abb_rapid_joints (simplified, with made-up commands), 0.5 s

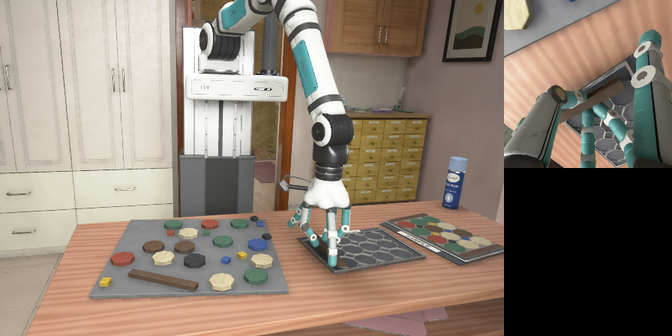R joints -22 64 84 0 32 -81, 602 217 44, 0 0 -100, -21 98 0, 16, tips 0 -16 147, 98 -32 141, 9 13 146, -9 13 146, -93 -30 143. Torso joints 861. Base. Camera 1347 -52 412, -96 13 -26, 13 99 4
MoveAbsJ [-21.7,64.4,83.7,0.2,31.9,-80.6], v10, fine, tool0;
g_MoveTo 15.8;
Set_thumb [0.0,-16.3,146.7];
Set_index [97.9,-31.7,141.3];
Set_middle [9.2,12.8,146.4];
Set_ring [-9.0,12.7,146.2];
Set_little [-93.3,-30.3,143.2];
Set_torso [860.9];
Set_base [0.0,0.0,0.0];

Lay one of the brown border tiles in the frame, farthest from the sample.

MoveAbsJ [-22.2,65.6,83.4,0.0,31.0,-81.8], v30, fine, tool0;
g_MoveTo 1.3;
Set_thumb [0.0,-11.0,144.1];
Set_index [101.4,-33.2,139.1];
Set_middle [7.9,8.1,144.4];
Set_ring [-6.9,8.3,143.6];
Set_little [-94.0,-30.3,142.6];
